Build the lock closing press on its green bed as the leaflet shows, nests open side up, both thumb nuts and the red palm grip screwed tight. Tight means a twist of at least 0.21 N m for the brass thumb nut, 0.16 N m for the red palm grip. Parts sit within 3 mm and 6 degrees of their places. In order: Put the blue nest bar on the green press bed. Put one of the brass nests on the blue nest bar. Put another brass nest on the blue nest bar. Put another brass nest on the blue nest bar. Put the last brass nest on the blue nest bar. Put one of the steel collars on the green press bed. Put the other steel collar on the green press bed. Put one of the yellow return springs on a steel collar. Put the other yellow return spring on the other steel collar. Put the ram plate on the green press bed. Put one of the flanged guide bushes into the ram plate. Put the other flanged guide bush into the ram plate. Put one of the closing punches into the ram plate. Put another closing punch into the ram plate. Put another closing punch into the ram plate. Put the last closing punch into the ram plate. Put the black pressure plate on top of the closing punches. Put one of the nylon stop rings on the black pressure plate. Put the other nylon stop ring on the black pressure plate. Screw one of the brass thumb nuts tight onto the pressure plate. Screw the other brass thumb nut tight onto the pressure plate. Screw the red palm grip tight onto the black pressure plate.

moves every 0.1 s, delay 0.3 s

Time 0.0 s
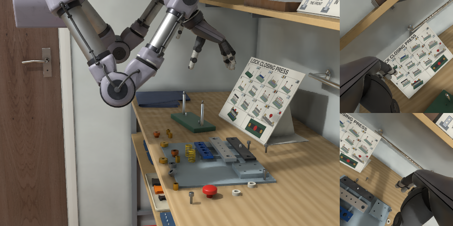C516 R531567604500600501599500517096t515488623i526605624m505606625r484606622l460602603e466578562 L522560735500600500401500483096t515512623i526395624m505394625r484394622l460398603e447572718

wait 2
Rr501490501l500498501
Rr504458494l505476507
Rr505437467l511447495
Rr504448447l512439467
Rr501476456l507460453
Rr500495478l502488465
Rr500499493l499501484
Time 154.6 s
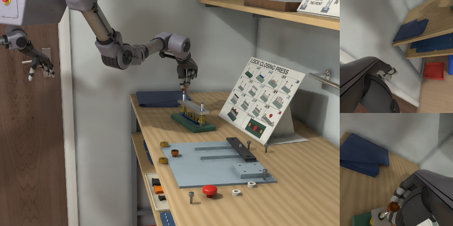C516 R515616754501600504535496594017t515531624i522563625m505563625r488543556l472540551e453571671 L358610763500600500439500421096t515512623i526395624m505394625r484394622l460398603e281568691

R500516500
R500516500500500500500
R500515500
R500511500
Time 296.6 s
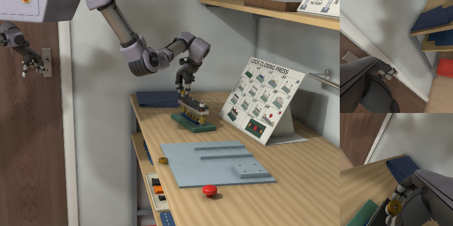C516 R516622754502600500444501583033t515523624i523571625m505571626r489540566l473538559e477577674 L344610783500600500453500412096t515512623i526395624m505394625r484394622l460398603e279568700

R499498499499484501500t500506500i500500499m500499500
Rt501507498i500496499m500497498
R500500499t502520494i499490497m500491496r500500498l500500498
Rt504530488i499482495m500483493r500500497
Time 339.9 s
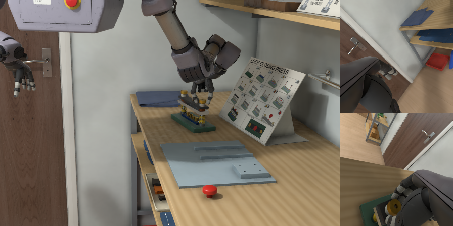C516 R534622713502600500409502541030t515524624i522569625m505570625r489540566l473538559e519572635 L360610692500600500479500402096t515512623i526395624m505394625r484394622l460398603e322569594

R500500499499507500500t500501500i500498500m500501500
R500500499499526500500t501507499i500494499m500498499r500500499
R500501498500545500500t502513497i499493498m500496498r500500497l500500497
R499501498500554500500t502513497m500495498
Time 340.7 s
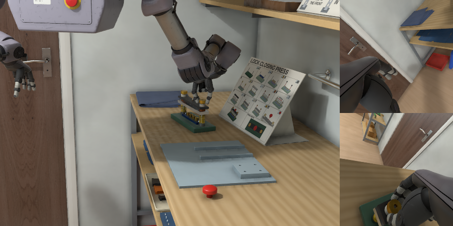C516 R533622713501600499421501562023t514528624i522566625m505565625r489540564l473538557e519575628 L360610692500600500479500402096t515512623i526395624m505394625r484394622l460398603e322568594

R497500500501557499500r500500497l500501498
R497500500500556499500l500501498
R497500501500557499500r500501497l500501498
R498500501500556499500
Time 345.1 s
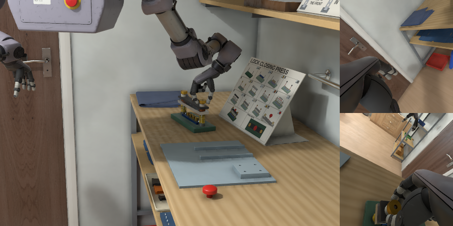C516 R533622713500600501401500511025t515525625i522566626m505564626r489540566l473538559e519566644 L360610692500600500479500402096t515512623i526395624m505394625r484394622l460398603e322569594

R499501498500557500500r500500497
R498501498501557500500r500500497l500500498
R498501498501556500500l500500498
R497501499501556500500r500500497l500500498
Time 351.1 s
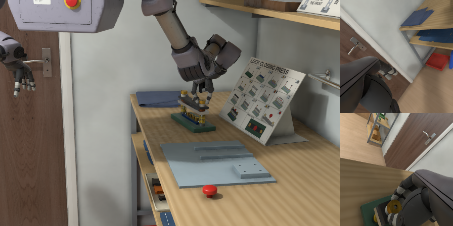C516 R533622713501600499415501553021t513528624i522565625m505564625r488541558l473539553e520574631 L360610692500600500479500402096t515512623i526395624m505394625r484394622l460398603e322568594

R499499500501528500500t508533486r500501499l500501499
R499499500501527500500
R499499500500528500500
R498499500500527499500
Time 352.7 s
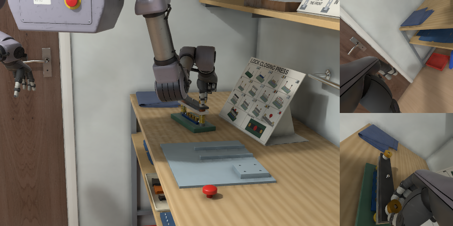C516 R533622713500600500514500599021t513529624i522565625m505565625r488543556l472540551e501587615 L361610692500600500479500402096t515512623i526395624m505394625r484394622l460398603e322569594

R498499501500510500500
R498499501500511500500
R498499501500517500500t510533486i498482494
R498499501500522500500
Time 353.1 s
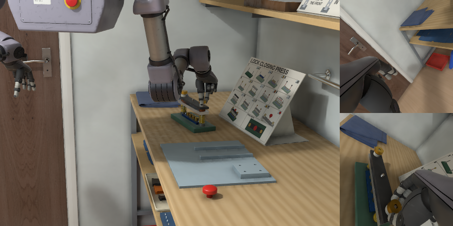C516 R533622713500600500534500594021t513529624i522565625m505565625r488543556l472540551e496587615 L360610692500600500479500402096t515512623i526395624m505394625r484394622l460398603e322568594

R498499501500519500500
R498499501500514499500
R499499500500511499500
R499499500500510500500
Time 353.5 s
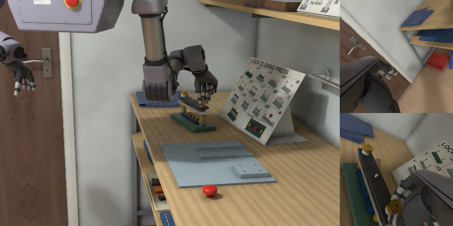C516 R533622713500600500555500584021t513529624i522565625m505565625r488543556l472540551e491587618 L360610692500600500479500402096t515512623i526395624m505394625r484394622l460398603e322569594

R500499500499509500500
R500499500499509500500
R500499500500510499500
R500499500500510499500
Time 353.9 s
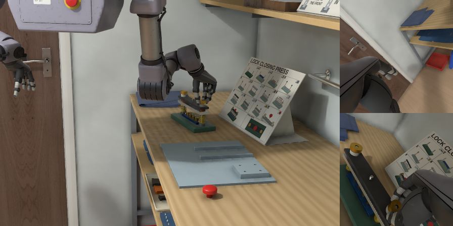C516 R533622713500600500568500573021t517529624i522565625m505566625r488543556l472540551e487587620 L360610692500600500479500402096t515512623i526395624m505394625r484394622l460398603e322569594

R500499500500510500500t505532487i499484494
R500499500500510500500
R500499500500510500500
R500499499500509500500
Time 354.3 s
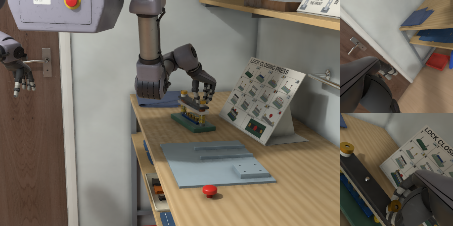C516 R533622713501600500577500564021t516529624i522565625m505566625r488543556l472540551e485586622 L360610692500600500479500402096t515512623i526395624m505394625r484394622l460398603e322568594

R500500500500499500500
hold
hold
hold
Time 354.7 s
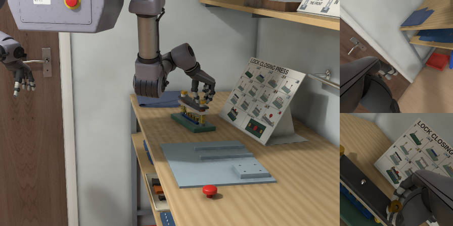C516 R532622713500600500585500553021t514529624i522564625m505566625r488543556l472540551e484586624 L360610693500600500479500402096t515512623i526395624m505394625r484394622l460398603e322568594

hold
R500499500500509500500
R500499500500517500500
R500499500500513500500
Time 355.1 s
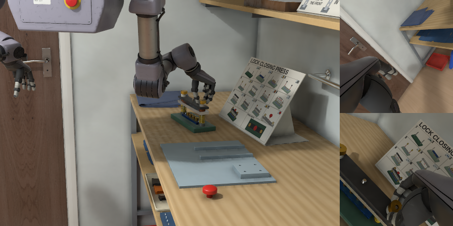C516 R533622713500600500582500557021t515529624i522564625m505566625r488543556l472540551e484586623 L360610692500600500479500402096t515512623i526395624m505394625r484394622l460398603e322568594

hold
hold
hold
hold
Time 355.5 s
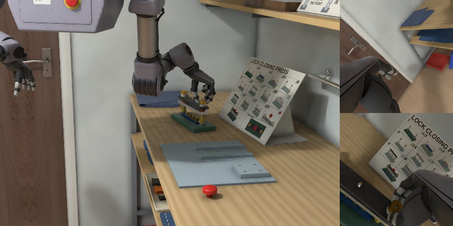C516 R532622714500600500590500544021t514529624i522564625m505566625r488543556l472540551e483585626 L360610693500600500479500402096t515512623i526395624m505394625r484394622l460398603e322568594

R500499499500503500500
R500499499500505500500
R500499499500505500500
hold
hold
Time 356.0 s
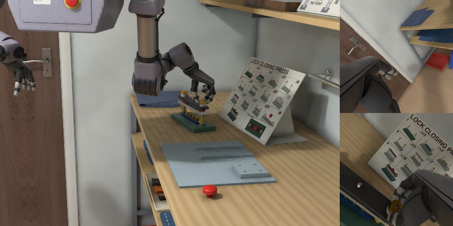C516 R532622714500600500591500542021t514529624i522564625m505566625r488543556l472540551e483585626 L360610692500600500479500402096t515512623i526395624m505394625r484394622l460398603e322568594

hold
hold
R500499500500503500500
R500499500500505500500t509532486m500481492
hold
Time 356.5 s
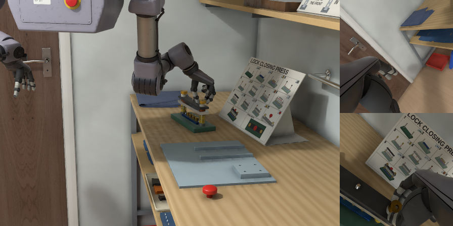C516 R533622714500600500592500539021t514529624i522564625m505566625r488543556l472540551e483584627 L360610692500600500479500402096t515512623i526395624m505394625r484394622l460398603e322568594

hold
hold
hold
hold
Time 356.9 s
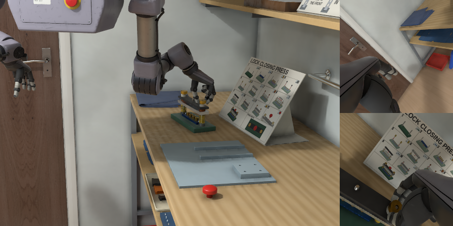C516 R533622714500600500594500535021t514529624i522564625m505566625r488543556l472540551e482584628 L360610692500600500479500402096t515512623i526395624m505394625r484394622l460398603e322568594

R500499500500504500500
R500499500500506500500
hold
R500499500500502500500
hold
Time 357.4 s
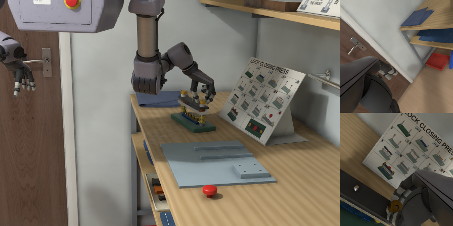C516 R533622714500600500595500533021t515529624i522564625m505566625r488543556l472540551e482584628 L360610692500600500479500402096t515512623i526395624m505394625r484394622l460398603e322568594

hold
hold
R500499500500504500500
R500499500500506500500
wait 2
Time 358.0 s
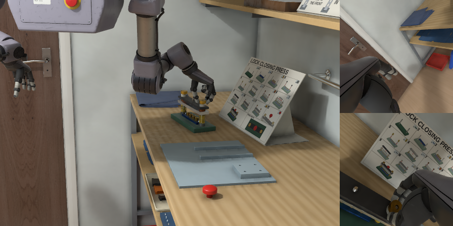C516 R533622714500600500595500531021t515529624i522564625m505566625r488543556l472540551e482584629 L360610692500600500479500402096t515512623i526395624m505394625r484394622l460398603e322568594

hold
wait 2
R500499500500504500500
R500499500500507500500
hold
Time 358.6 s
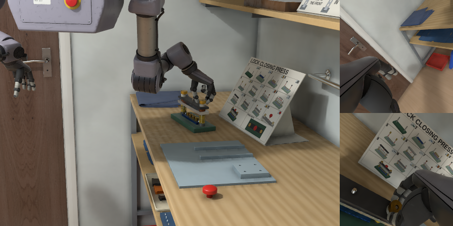C516 R533622714500600500596500526021t515529624i522564625m505566625r488543556l472540551e482583630 L360610692500600500479500402096t515512623i526395624m505394625r484394622l460398603e322568594

hold
hold
hold
hold
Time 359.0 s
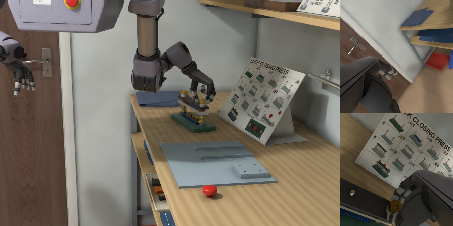C516 R533622714500600500598500521021t515529624i522564625m505566625r488543556l472540551e482583631 L360610692500600500479500402096t515512623i526395624m505394625r484394622l460398603e322568594

R500499500500503500500
R500499500500505500500
hold
hold
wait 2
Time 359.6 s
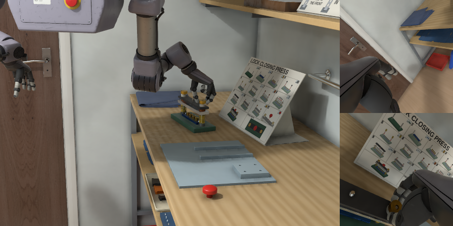C516 R533622714500600500598500519021t515529624i522564625m505566625r488543556l472540551e482582632 L360610692500600500479500402096t515512623i526395624m505394625r484394622l460398603e322568594

hold
R500499500500504500500
R500499500500506500500
hold
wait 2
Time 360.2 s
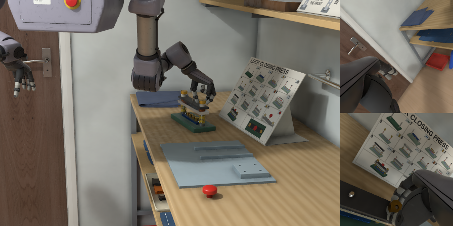C516 R533622714500600500599500516021t515529624i522564625m505566625r488543556l472540551e482582632 L360610692500600500479500402096t515512623i526395624m505394625r484394622l460398603e322568594

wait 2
R500499500500500500500t504517495i499492497m500490496
R500499500500499500500t500499500i500499500m500499500
Ri500501500m500501500
hold
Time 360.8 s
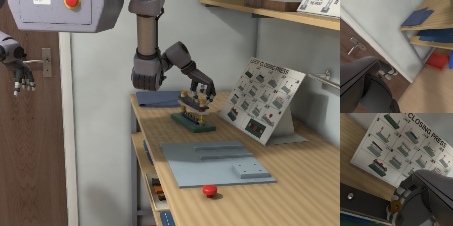C516 R533622714500600500599500514021t514529624i522564625m505566625r488543556l472540551e482582633 L360610692500600500479500402096t515512623i526395624m505394625r484394622l460398603e322568594

Rt501500500i500501500m500501500
Ri500501500
Rt501496500i500504500m500504500
Ri500505499m500504499
R500499500t500498500i500502500m500502500
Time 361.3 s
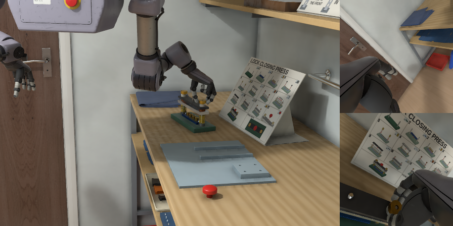C516 R533622714500600500599500514026t514527624i522567625m505569626r488543556l472540551e482582632 L360610692500600500479500402096t515512623i526395624m505394625r484394622l460398603e322568594

R500492500t500496500i500504500m500503500r500498505l500499504
R500485500t500496500i500504501r500499505l501497505
R500481500i500503500r500499505l501498506
R500482500r500499505l500499504
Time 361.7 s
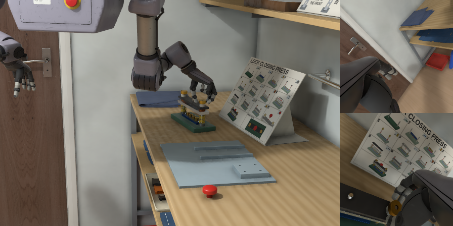C516 R533621714500600500599500514033t515523624i523570625m505572626r488543556l472540551e482582633 L360610692500600500479500402096t515512623i526395624m505394625r484394622l460398603e322568594

R500488500r500499505l500500504
Rr500499504
hold
hold
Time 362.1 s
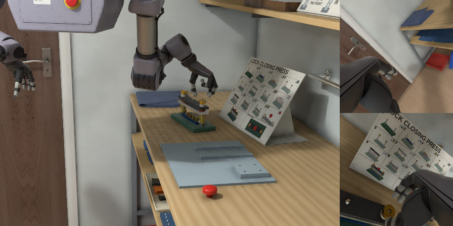C516 R533614714500600501599500514039t515520624i523574625m505574626r489541563l473538557e482581634 L360610692500600500479500402096t515512623i526395624m505394625r484394622l460398603e322568594

B497500496
B488502482
B476504464
B464506448
B458507439
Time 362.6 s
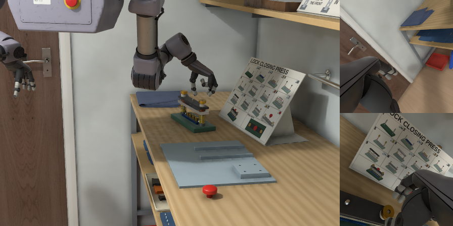C516 R533613713500600500599500514039t515520624i523574625m505574626r489540566l473538559e482581633 L361610693500600500479500402096t515512623i526395624m505394625r484394622l460398603e322568594

B456508436
B459507441
B467505453
B478503467
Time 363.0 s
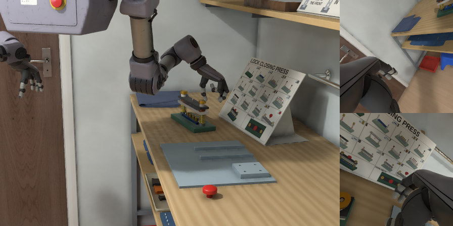C516 R543613685500600500600500500039t515520624i523574625m505574626r489540566l473538559e481581613 L369610688500600500466500406096t515512623i526395624m505394625r484394622l460398603e317569596

B490502485
hold
hold
hold
